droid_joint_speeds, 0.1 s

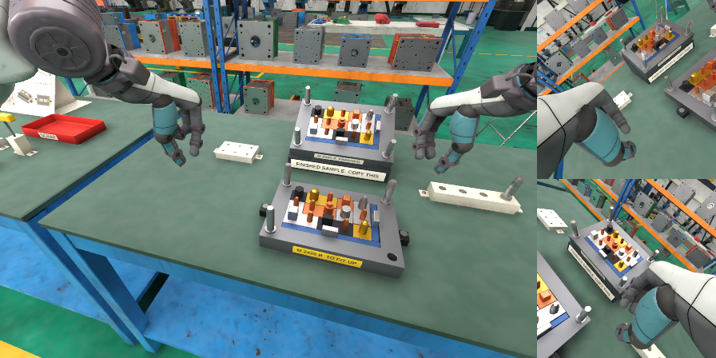R joints 141 56 -96 113 76 -63 40, 760 -175 155, 3 -1 -100, 93 38 3, 29, tips 21 33 153, 34 82 154, 9 83 155. L joints 149 78 -97 132 78 -73 47, 613 299 170, 0 0 -100, -99 16 0, 6, tips 21 -39 153, 23 -78 155, 9 -54 92. Torso joints 282. Base. Camera 260 25 425, 76 23 -61, 29 -96 0

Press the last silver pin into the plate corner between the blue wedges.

[-0.03, 0.19, 0.02, -0.45, 0.60, 0.18, -1.22, 0.76, 0.000, 0.000, 0.000, 0.000, 0.000, 0.000, 0.000, 0.000, 0.000, 0.01, 0.00, 0.01, -0.02, 0.02, -0.01, -0.02, 0.95, 0.000, 0.000, 0.000, 0.000, 0.000, 0.000, 0.000, 0.000, 0.000, -0.011, 0.000, 0.000, 0.00]
